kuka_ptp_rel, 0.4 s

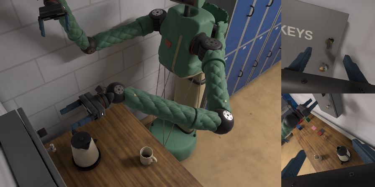R joints 81 12 -15 84 -108 105 2, 875 -78 1697, 35 74 -58, 83 -53 -17, 110. L joints 87 49 -65 92 21 -48 -121, 1040 348 1602, 100 1 0, 1 -100 0, 75. Torso joints 870. Camera 1154 915 2268, -43 -55 -72, -79 62 0

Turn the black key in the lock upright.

R: PTP_REL {A1 0.00, A2 0.08, A3 0.03, A4 -0.34, A5 0.08, A6 -0.06, A7 -0.30}
L: PTP_REL {A1 -0.55, A2 2.30, A3 0.45, A4 4.73, A5 -0.07, A6 -2.41, A7 1.14}
